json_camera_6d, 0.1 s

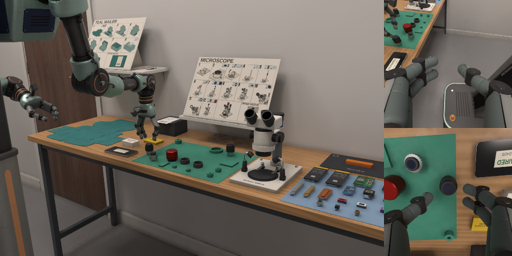R -186 34 1553, 4 96 27, -81 -13 58, 45, tips 0 -32 146, 12 31 146, -12 31 147. L -566 -43 1435, 78 54 -30, -49 25 -83, 30, tips 0 24 145, 12 -23 146, -12 -23 146. Base. Camera 532, -3 -96 -27
{"right": {"position": [-0.186, 0.034, 1.553], "rotation": [-0.592, 0.244, -0.768, -0.805, -0.132, 0.578], "gripper": 0.045, "thumb": [0.000, -0.032, 0.146], "index": [0.012, 0.031, 0.146], "middle": [-0.012, 0.031, 0.147]}, "left": {"position": [-0.566, -0.043, 1.435], "rotation": [0.376, -0.801, -0.466, -0.494, 0.252, -0.832], "gripper": 0.030, "thumb": [0.000, 0.024, 0.145], "index": [0.012, -0.023, 0.146], "middle": [-0.012, -0.023, 0.146]}, "base": [0.000, 0.000, 0.000]}

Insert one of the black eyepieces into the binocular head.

{"right": {"position": [-0.184, 0.035, 1.552], "rotation": [-0.592, 0.244, -0.768, -0.805, -0.133, 0.578], "gripper": 0.045, "thumb": [0.000, -0.032, 0.145], "index": [0.012, 0.031, 0.146], "middle": [-0.012, 0.031, 0.146]}, "left": {"position": [-0.566, -0.043, 1.435], "rotation": [0.376, -0.801, -0.466, -0.494, 0.252, -0.832], "gripper": 0.030, "thumb": [0.000, 0.024, 0.145], "index": [0.012, -0.023, 0.147], "middle": [-0.012, -0.023, 0.147]}, "base": [0.000, 0.000, 0.000]}
